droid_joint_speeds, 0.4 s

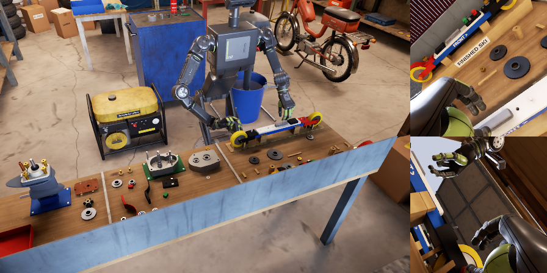R joints 38 40 -102 82 -97 -86 115, 479 -170 77, 100 1 -3, 2 50 87, 29, tips 15 25 124, 24 69 126, 6 70 125, -10 40 66, -21 39 60. L joints 36 12 -34 103 9 -96 34, 529 92 138, 1 2 -100, -100 1 -1, 24, tips 15 -27 125, 23 -66 125, 6 -66 125, -10 -40 66, -21 -39 60. Torso joints 443. Base. Camera 1602 -835 1089, -71 30 -64, 37 93 1

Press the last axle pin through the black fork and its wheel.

[-0.07, 0.01, -0.03, -0.11, -0.08, -0.09, 0.10, 0.66, 0.000, 0.000, 0.000, 0.000, 0.000, 0.000, 0.000, 0.000, 0.000, 0.000, 0.000, 0.000, 0.000, 0.000, 0.000, -0.01, 0.00, 0.00, 0.02, 0.00, -0.01, 0.00, 0.74, 0.000, 0.000, 0.000, 0.000, 0.000, 0.000, 0.000, 0.000, 0.000, 0.000, 0.000, 0.000, 0.000, 0.000, 0.000, 0.000, 0.002, 0.000, 0.002]
